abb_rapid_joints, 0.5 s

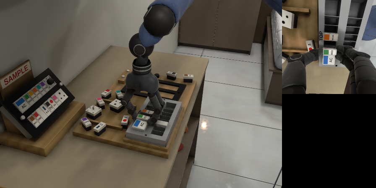R joints 130 8 -125 100 -55 34 10, 736 73 87, -1 1 -100, -99 16 1, 38, tips 0 -30 176, 15 32 178, -15 31 177. Torso joints 466. Base. Camera 587 876 697, 16 -83 -54, -98 -18 -1
MoveAbsJ [129.6,7.7,-124.9,99.7,-54.8,34.3,9.6], vmax, fine, tool0;
g_MoveTo 38.5;
Set_thumb [0.0,-29.7,175.7];
Set_index [15.2,31.7,177.7];
Set_middle [-15.2,30.9,177.4];
Set_torso [465.6];
Set_base [0.0,0.0,0.0];

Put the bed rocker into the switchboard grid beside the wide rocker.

MoveAbsJ [130.6,7.6,-124.4,99.5,-55.8,35.8,9.3], vmax, fine, tool0;
g_MoveTo 44.1;
Set_thumb [0.0,-32.5,176.1];
Set_index [15.2,35.1,177.7];
Set_middle [-15.2,34.5,177.5];
